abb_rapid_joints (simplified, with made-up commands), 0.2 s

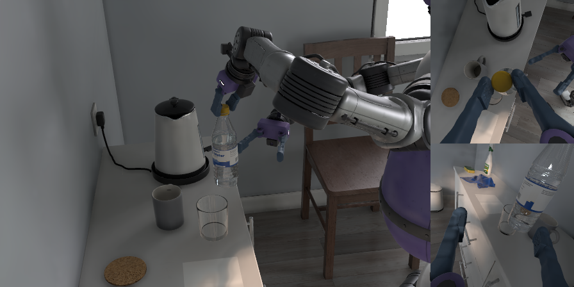R joints 65 5 -83 71 -34 38 -87, 455 215 158, -22 96 -16, 97 23 4, 100. L joints -19 120 33 119 -77 58 -147, 483 320 322, 52 -12 -85, -23 -97 0, 30. Torso joints 219. Camera -274 1236 846, 58 -67 -46, -77 -63 -6
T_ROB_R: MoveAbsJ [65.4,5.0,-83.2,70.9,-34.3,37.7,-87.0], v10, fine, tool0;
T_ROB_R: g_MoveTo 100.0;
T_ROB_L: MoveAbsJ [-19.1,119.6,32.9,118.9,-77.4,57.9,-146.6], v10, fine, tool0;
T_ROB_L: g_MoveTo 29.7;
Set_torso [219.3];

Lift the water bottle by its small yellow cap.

T_ROB_R: MoveAbsJ [61.0,-0.3,-81.5,65.8,-33.7,37.2,-89.9], v200, fine, tool0;
T_ROB_L: MoveAbsJ [-15.9,115.9,31.3,125.7,-79.6,58.4,-145.4], v200, fine, tool0;
T_ROB_L: g_MoveTo 20.3;
